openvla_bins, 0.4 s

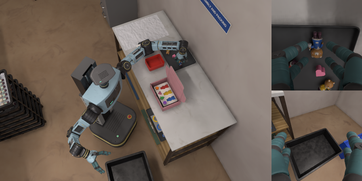R -212 494 1531, 81 49 32, -23 77 -60, 112, tips 19 -66 131, 19 66 131, -19 66 131, -19 -66 131. L 397 -263 1981, 6 42 90, -92 38 -12, 34, tips 19 25 131, 19 -25 131, -19 -25 131, -19 26 131. Base. Camera 2519, -3 -45 -89

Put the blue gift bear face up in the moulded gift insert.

128 128 128 128 128 128 255 128 128 128 128 128 128 128 128 128 128 128 128 128 129 129 128 128 128 78 128 128 128 128 128 128 128 128 128 128 128 128 128 128 128
